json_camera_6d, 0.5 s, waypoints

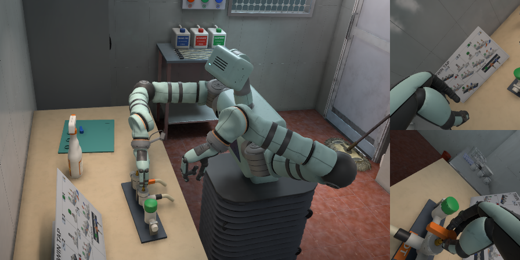R -176 177 1344, -8 86 50, 10 51 -85, 12, tips 12 27 104, 20 50 105, 5 51 105. L -6 129 1056, -8 86 50, 96 -7 28, 9, tips 12 -24 104, 13 -55 105, 6 -36 62. Base. Camera 973, 8 -86 -50
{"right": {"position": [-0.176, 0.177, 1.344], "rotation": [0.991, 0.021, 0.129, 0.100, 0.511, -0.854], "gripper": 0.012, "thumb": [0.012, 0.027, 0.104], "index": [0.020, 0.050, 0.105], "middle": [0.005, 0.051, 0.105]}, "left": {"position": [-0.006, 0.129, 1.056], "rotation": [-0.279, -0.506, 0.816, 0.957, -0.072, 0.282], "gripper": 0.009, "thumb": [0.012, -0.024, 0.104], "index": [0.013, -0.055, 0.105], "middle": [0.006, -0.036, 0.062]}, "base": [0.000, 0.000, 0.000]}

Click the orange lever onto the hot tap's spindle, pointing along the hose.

{"right": {"position": [-0.177, 0.186, 1.351], "rotation": [0.991, 0.015, 0.136, 0.109, 0.512, -0.852], "gripper": 0.000, "thumb": [0.013, 0.034, 0.102], "index": [0.019, 0.046, 0.103], "middle": [0.005, 0.048, 0.104]}, "left": {"position": [-0.006, 0.129, 1.056], "rotation": [-0.279, -0.505, 0.817, 0.957, -0.072, 0.282], "gripper": 0.009, "thumb": [0.012, -0.024, 0.105], "index": [0.012, -0.055, 0.105], "middle": [0.005, -0.036, 0.062]}, "base": [0.000, 0.000, 0.000]}
